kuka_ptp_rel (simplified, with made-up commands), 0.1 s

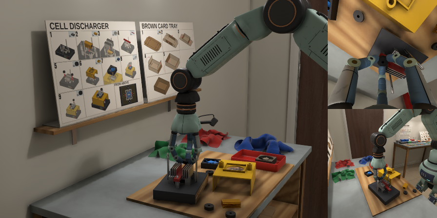R joints 1 35 85 0 52 -105, 551 -9 95, 0 0 -100, -24 97 0, 20, tips 0 -18 146, 16 9 146, -16 8 146. Torso joints 262. Base. Camera -24 1043 495, 52 -83 -20, -85 -53 -1

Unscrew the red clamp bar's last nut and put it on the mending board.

PTP_REL {A1 0.00, A2 -0.55, A3 -0.13, A4 0.00, A5 0.67, A6 0.01}
GRIP(5.1)
